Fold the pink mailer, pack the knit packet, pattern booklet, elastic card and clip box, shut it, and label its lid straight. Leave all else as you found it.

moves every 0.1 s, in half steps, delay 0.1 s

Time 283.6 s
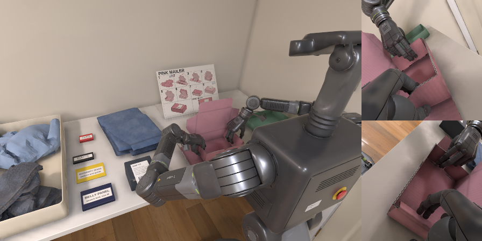C534 R586685482514599506410515460044t515518625i524577626m507578626r490541566l479539559e668623462 L535691457526596508415527455000t518459623i525447626m508447626r490458556l479459551e488653370

R509502509487502534500
R509506509490502527500
R505514507493500515500i500498500m500498500
R502524503496500505500
R498530501i499497500
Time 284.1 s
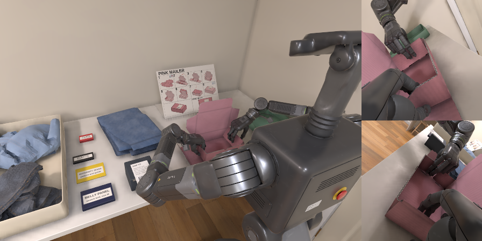C534 R587685483492600498409491460045t515517625i524578626m506578625r490541565l479539559e675628457 L535691457526596508415526455000t518459623i525447626m508447626r490458556l479459551e488653370

R498538501m500498500
R500542500i499498499r499500503
R503542500497500492500i500498499r499499505
Rr500498506
R506540501m500501500r500498507
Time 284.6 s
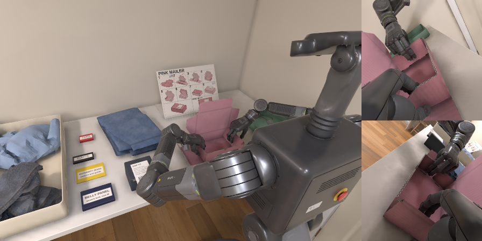C534 R585687483490599501409491460043t515517625i523576625m506576625r490541559l478539559e675629457 L535691457526596508415527455000t518459623i525447626m508447626r490458556l478459551e488653371

Rr500498508
Rr500499509
Ri500500501r500500510
Rr500500511
Rr500500512
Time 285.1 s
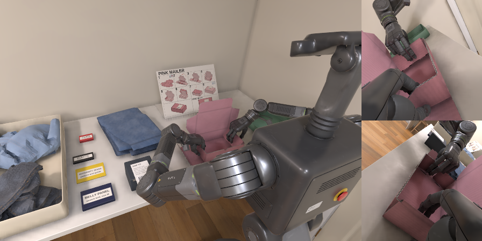C534 R585687483490599501409491459044t515517625i524576625m506577625r490539559l478539559e675629457 L535691457526596508415527455000t518459623i525447626m508447626r490458556l478459551e488653371

Rr500500513
Ri501500500r500501512
Rr500502513
Rr500502514
Ri500499499r499502514
Rr499502515
